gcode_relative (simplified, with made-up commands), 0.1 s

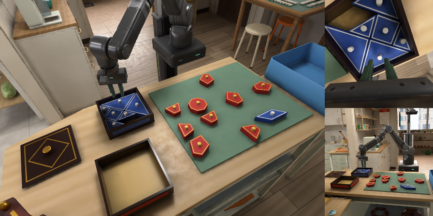R 399 -523 80, 0 0 -100, -39 -92 0, 26. Base. Camera 1046 -599 616, -64 28 -72, 45 89 -6

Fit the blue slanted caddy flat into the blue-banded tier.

G91 G1 X7.2 Y10.5 Z2.0
